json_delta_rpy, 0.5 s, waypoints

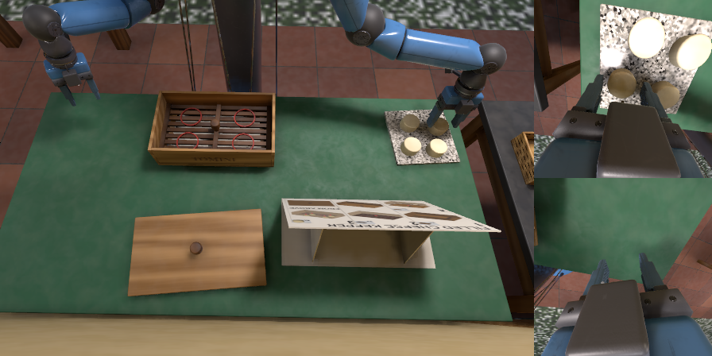R 384 -300 133, 17 -5 -98, 69 -71 15, 56. L 116 751 57, 17 5 -98, 26 -97 0, 68. Base. Camera 779 359 847, -38 -10 -92, -27 96 1

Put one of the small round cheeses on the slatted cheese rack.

{"right": {"position": {"x": 0.0, "y": 0.1, "z": 0.1}}, "left": {"position": {"x": -0.7, "y": 0.0, "z": -22.6}, "rotation": {"roll": 0.2, "pitch": 0.0, "yaw": 0.0}}, "base": {"forward": 0.0, "left": 0.1, "turn_left": 0.0}}
